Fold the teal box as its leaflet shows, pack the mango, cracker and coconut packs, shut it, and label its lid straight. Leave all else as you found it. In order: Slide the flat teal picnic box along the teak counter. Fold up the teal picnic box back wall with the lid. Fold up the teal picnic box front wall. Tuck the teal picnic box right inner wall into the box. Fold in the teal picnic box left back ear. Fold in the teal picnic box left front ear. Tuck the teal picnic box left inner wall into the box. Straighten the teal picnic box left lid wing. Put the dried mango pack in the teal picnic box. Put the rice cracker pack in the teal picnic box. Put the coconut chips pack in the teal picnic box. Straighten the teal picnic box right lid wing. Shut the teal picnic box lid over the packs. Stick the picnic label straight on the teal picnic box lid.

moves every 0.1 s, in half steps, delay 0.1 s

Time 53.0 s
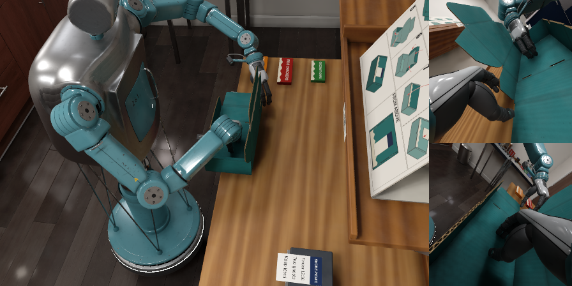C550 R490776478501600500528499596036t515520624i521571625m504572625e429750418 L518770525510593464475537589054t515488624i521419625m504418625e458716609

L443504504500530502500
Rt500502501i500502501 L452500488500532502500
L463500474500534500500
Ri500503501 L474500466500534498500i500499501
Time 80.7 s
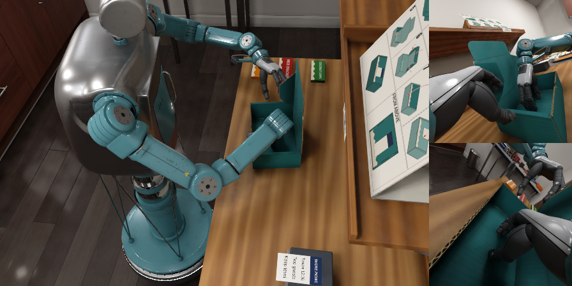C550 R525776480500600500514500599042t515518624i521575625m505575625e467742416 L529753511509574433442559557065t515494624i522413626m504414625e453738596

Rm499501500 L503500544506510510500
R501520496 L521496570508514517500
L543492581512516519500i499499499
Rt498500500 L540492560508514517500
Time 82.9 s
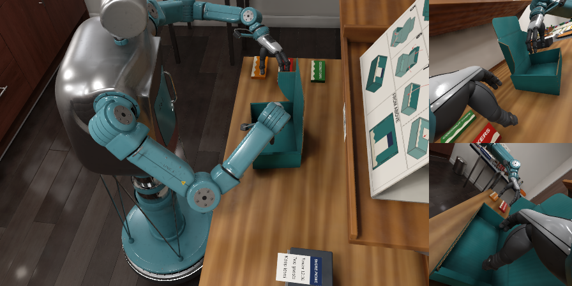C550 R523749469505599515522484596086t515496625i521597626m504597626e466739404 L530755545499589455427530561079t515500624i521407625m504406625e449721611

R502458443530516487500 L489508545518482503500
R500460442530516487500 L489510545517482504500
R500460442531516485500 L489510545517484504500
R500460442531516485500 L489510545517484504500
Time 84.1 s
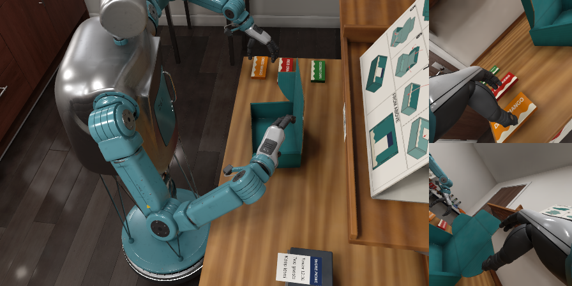C550 R527721434545563563534422553086t515496625i521597625m504598625e442750393 L523761576501600493406503533079t515500624i521407625m504406625e437701621

R535498476 L495504519508492502500
R517500490500500500500 L498502510
R505500497
hold
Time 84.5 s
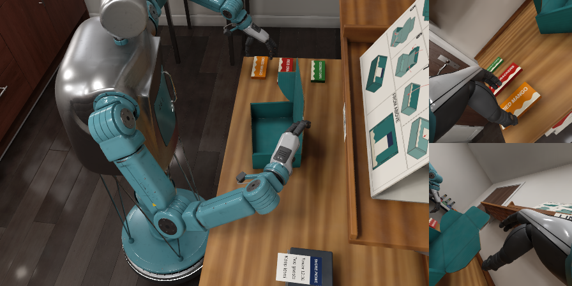C550 R535720428547560564534420550086t515496625i521597625m504598625e447747393 L522762581500600500404500527079t515500624i521407625m504406625e436699622

hold
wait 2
L498498500
hold
hold
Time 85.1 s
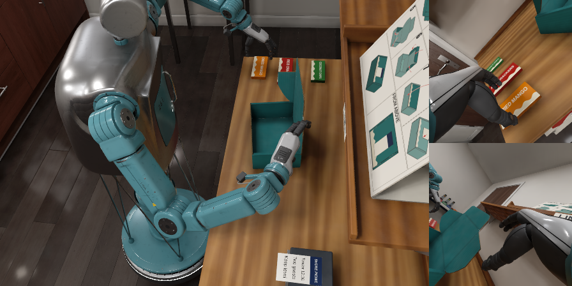C550 R535720428547560564534420550086t515496625i521597625m504598625e447747393 L522762581500600500404500527079t515500624i521407625m504406625e436699622

hold
L500530500500492500500t500495500i500507500m500505500
L499558498500488500500
L499556498500490500500i500506500m500505500
L500540500t500496500i500506500m500505500
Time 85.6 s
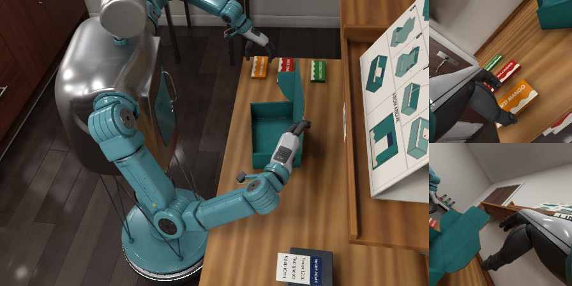C550 R535720428547560564534420550086t515496625i521597625m504598625e447747393 L521768581500600499403500522071t515497624i521412625m504410625e436702621

R500500500 L500530500t500496500i500506500m500505500
L498526500t500496500i500506500m500505500
L500516500t500496500i500501500m500505500
Lt500496500m500505500
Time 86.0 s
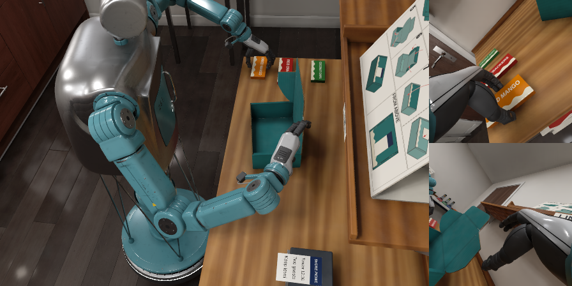C550 R535720428547560564534420550086t515496625i521597625m504598625e447747393 L521776580500600500402500520061t515493624i521418625m504415625e437706620

Lt500496500m500505500
Lt500495500m500505500
Lt500498500i500502500m500501500
Lt500494500i500504500m500502499
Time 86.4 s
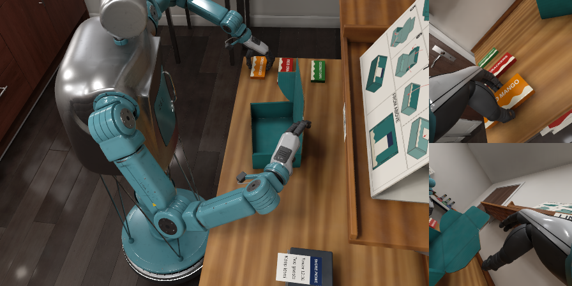C550 R535720428547560564534420550086t515496625i521597625m504598625e447747393 L521777580500600500402500520056t515490624i521418625m504420626e437707620

Lt500490499i500507500m500503499
Lt500489499
L500494500t500489499i500507500m500505499
L500470500
L499444496
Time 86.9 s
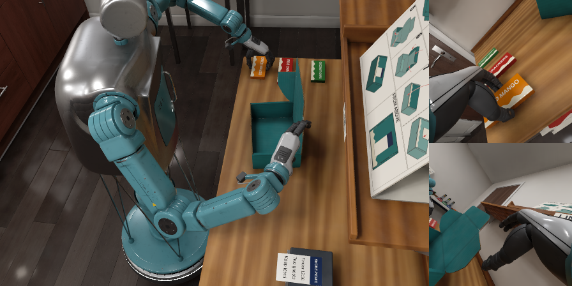C550 R535720428547560564534420550086t515496625i521597625m504598625e447747393 L521776580500600500402500520053t515488624i521420625m504420625e437707620

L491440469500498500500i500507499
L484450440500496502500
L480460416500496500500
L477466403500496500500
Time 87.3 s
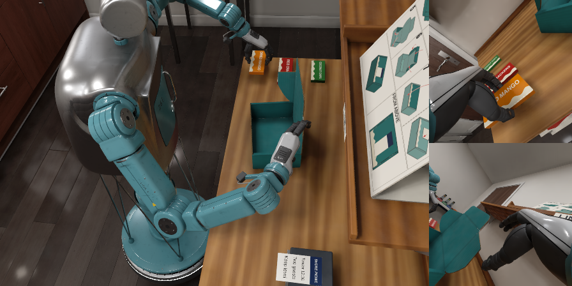C550 R535720428547560564534420550086t515496625i521597625m504598625e447747393 L520765574500600500402500519053t515488624i521420625m504420625e437703621

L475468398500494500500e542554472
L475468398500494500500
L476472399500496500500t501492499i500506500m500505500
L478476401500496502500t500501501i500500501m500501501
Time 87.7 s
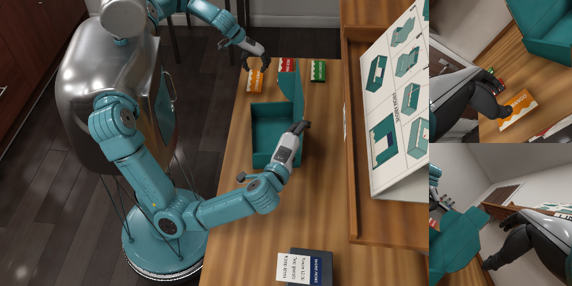C550 R535720428547560564534420550086t515496625i521597625m504598625e447747393 L514757553501600500401501515039t515479624i521426625m504424624e446715615

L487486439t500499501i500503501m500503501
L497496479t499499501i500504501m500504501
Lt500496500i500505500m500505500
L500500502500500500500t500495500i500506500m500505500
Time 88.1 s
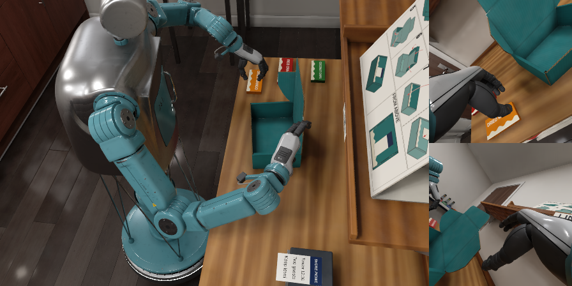C550 R535720428547560564534420550086t515496625i521597625m504598625e447747393 L512754539500600500401500513033t515477624i521430626m504428625e455724606

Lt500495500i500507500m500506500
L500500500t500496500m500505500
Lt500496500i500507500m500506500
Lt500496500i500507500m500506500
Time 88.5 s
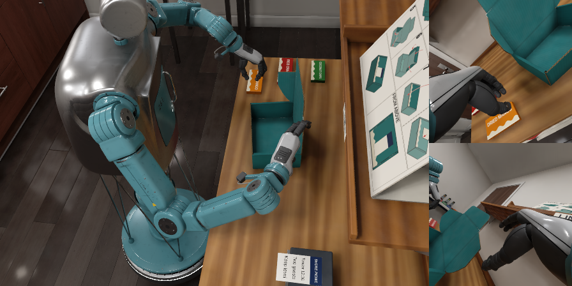C550 R535720428547560564534420550086t515496625i521597625m504598625e447747393 L512754539500600500401500513020t515472624i521438626m504435626e455724606

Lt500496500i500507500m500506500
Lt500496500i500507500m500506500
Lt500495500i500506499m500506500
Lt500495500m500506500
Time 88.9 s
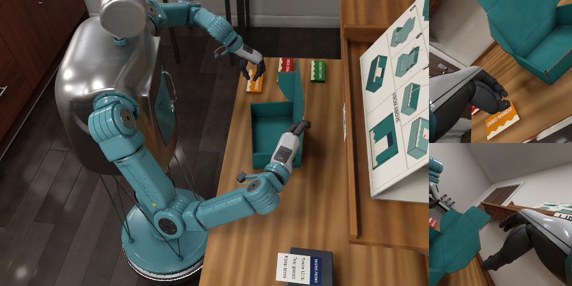C550 R535720428547560564534420550086t515496625i521597625m504598625e447747393 L512754539500600500401500513009t516467624i521445626m504442626e455724606

Lt500499500i500498500m500498500
L502504507t500506500i500485501m500491500
L504508517500502500500t499512500i500481501m500485500
L504512524t500516500i500481500m500484500
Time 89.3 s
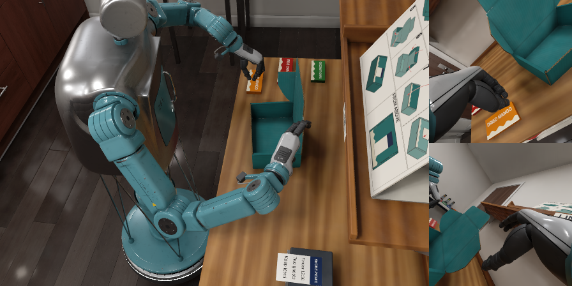C550 R535720428547560564534420550086t515496625i521597625m504598625e447747393 L512754540500600500401500513006t516465624i521445626m504442626e454724607

L504514526500502500500t500518500i500482499m500483500
L504512524t500519500i500482499m500482500
L504512524500502500500t500519500i500482500m500481500
L504512524500502500500t500515500i500486500m500485500
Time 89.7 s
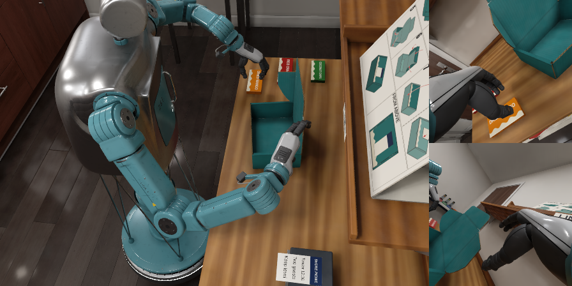C550 R535720428547560564534420550086t515496625i521597625m504598625e447747393 L513757545500600500401500515049t515485625i521421626m504421626e450721610

L504512524500502500500
L504512524500502500500m500496499
L504512524500502500500
L505512522500502500500i500499500
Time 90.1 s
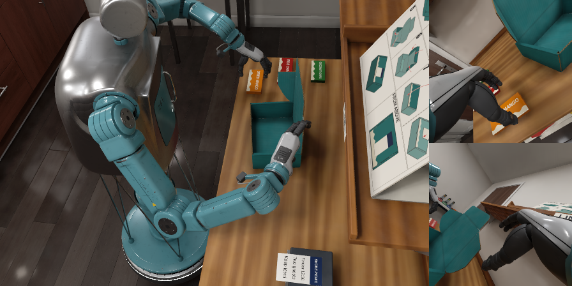C550 R535720428547560564534420550086t515496625i521597625m504598625e447747393 L513759549500600500401500516077t515500625i521407626m504407626e446717613

L506512524500502500500
L504512524500502500500
L504512524500502498500
L505512522500502498500
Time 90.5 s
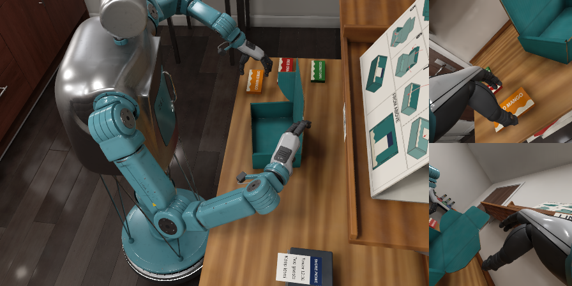C550 R535720428547560564534420550086t515496625i521597625m504598625e447747393 L515762555500600500402500518079t515500625i521406626m504406625e443714616

L505512522500502500500
L504508516
hold
hold
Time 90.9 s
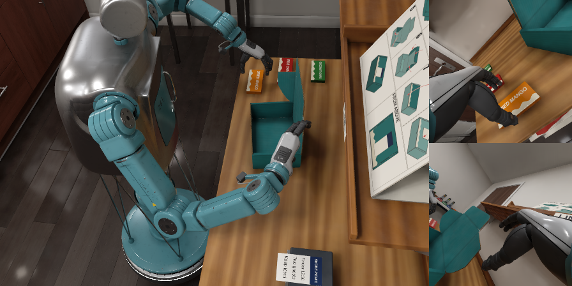C550 R535720428547560564534420550086t515496625i521597625m504598625e447747393 L516765559500600500402500519079t515500625i521406626m504406625e441712617

L498522501m500502501
L499542504t500496500i500504500m500505501
L499544504m500505500
L500534502m500505500
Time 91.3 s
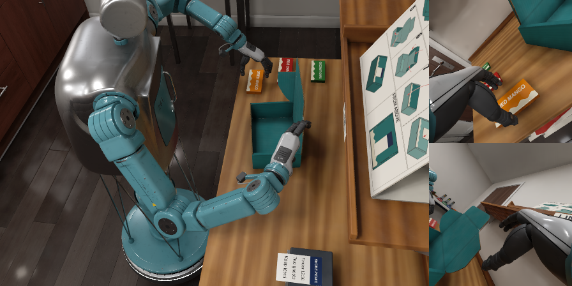C550 R535720428547560564534420550086t515496625i521597625m504598625e447747393 L515769560500600500402500519077t515500625i521407626m504408626e441713617

L500528500t500497500i500504500m500505500
L500526500500502500500t500497500m500505500
L500516500t500497500i500504500m500505500
Lt500497500i500504500m500505500
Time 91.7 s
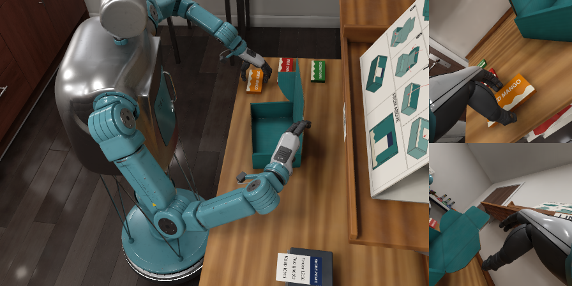C550 R535720428547560564534420550086t515496625i521597625m504598625e447747393 L515776560500600500402500520067t515495625i521412626m504414626e440716616

Lt500496500i500504500m500505500
Li500504500m500505500
L500500500t500496500i500504500m500505500
Lt500496500i500505500m500502500
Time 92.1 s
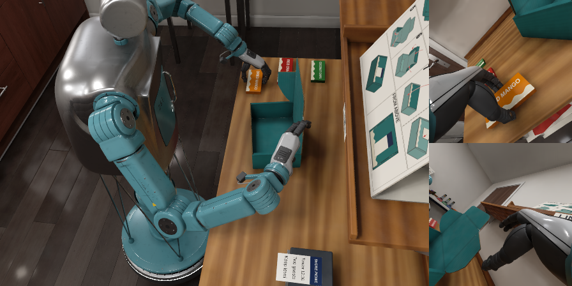C550 R535720428547560564534420550086t515496625i521597625m504598625e447747393 L515776560500600500402500520058t515492625i521417626m504420626e440716616

Lt500501500i500505500m500500499
Li500505500
Lt500497500i500501500m500502500
Lt500491500i500502500m500504500
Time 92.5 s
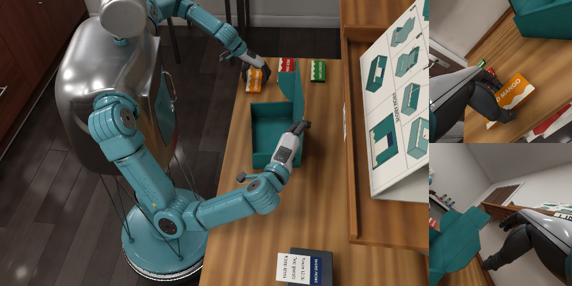C550 R535720428547560564534420550086t515496625i521597625m504598625e447747393 L515776560500600500402500520056t515492625i521421626m504421625e440716616

Lt500487499i500505499m500505499
Lm500504499
Lt500488499i500507499m500505499
hold
Lt501489499
L500494500
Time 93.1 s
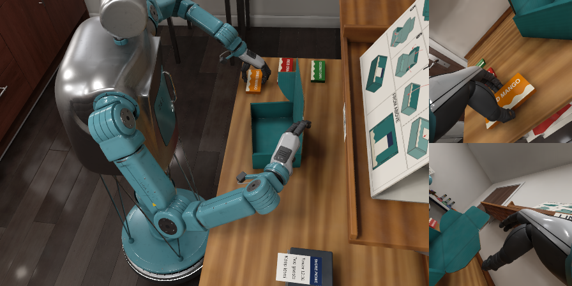C550 R535720428547560564534420550086t515496625i521597625m504598625e447747393 L515776560500600500402500520053t515490624i521422625m504422625e440716616

L500468498
L500442494
L496434468500496500500
L491440440500494500500
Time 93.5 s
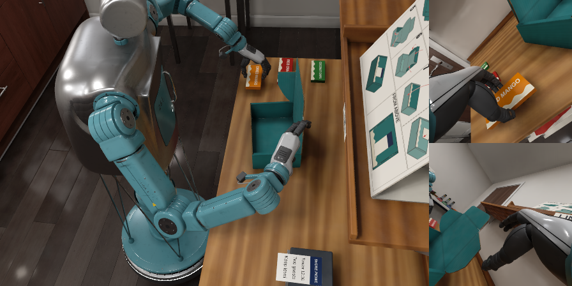C550 R535720428547560564534420550086t515496625i521597625m504598625e447747393 L515768559500600500402500519053t516490624i521422625m504422625e440714617

L488446416500494500500
L485452405502494500500
L487458399502492500500e581558428
L490466396500492500500
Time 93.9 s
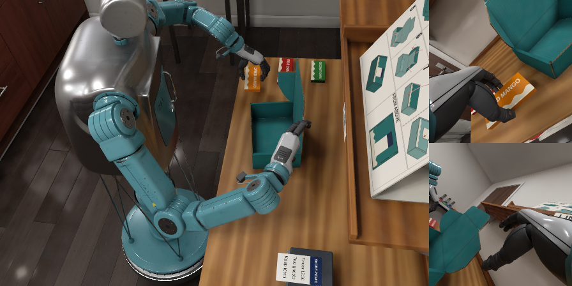C550 R535720428547560564534420550086t515496625i521597625m504598625e447747393 L512757541500600500401500514053t516490624i521422625m504422625e451723609

L493478393500492500500
L495488391500492502500
L499496392500494502500
L505500392500494500500
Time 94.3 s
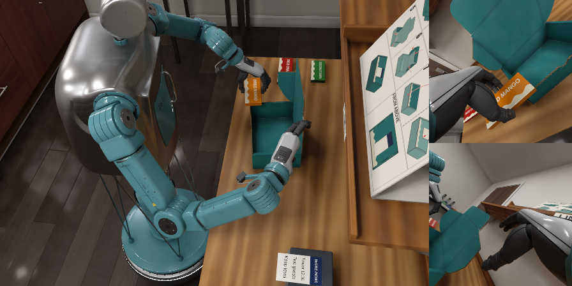C550 R535720428547560564534420550086t515496625i521597625m504598625e447747393 L511753520500600500400500509053t516490624i521422625m504422625e468734587

L521502396
L538502400500498500500e541494405
L553506408e537484414
L555512415e533476430
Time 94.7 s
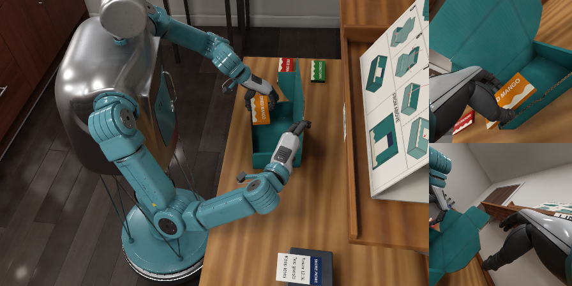C550 R535720428547560564534420550086t515496625i521597625m504598625e447747393 L517753495499600501400499505053t516490624i521422625m504422625e478736564

L541538438e521482460
L524564463e500502484
L513582481e485522496
L507586489e478528498
